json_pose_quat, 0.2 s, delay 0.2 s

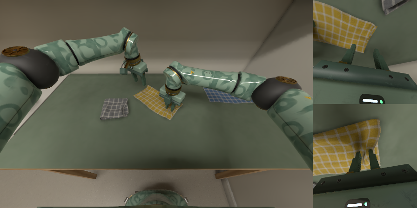R 535 -72 814, -1 0 -100, -59 -81 0, 22. L 659 90 892, 10 -10 -99, 59 81 -2, 50. Base. Head 0 50. Camera 193 0 1254, 64 0 -77, 0 -100 0
{"right": {"position": [0.535, -0.072, 0.814], "rotation": [0.000, 0.951, -0.309, -0.003], "gripper": 0.022}, "left": {"position": [0.659, 0.090, 0.892], "rotation": [0.063, 0.307, 0.949, -0.031], "gripper": 0.050}, "base": [0.000, 0.000, 0.000], "head": [0.000, 0.874]}

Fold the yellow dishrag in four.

{"right": {"position": [0.539, -0.068, 0.813], "rotation": [0.000, 0.951, -0.309, -0.005], "gripper": 0.015}}
